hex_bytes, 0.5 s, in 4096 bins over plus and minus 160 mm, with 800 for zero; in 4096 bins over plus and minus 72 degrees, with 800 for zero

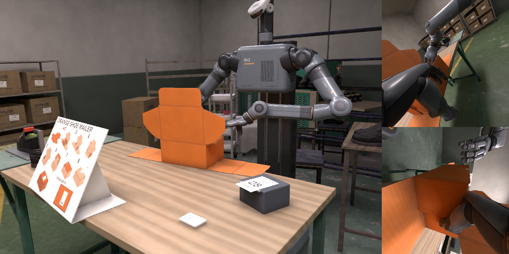R -120 388 1434, -35 60 -72, 90 0 -44, 0, tips 18 38 123, 24 53 124, 6 52 125, -13 51 121. L 174 382 1463, -26 96 6, 95 27 -18, 76, tips 17 0 123, 28 -92 125, 6 -93 124, -17 -93 121. Base. Camera 1239, -1 21 98, 100 4 0

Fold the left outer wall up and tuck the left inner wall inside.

800800800800800800FFF7F27F28048008008008008008008008008004C3D916F892A7D878C378800800800800800800800800800800800800800800800
